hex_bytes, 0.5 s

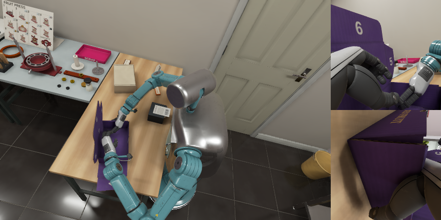R -186 1044 650, -72 70 -3, 5 1 -100, 50, tips 15 15 125, 21 79 125, 4 79 125. L -139 927 515, 10 63 77, 67 53 -52, 29, tips 14 -25 124, 21 -69 125, 4 -69 125. Base. Camera 1070, 13 77 62, 99 -16 0

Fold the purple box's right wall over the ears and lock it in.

8008008008008008007BF80080080080080080080080080080668B9816015A5B36B18800800800800800800800800800800800800
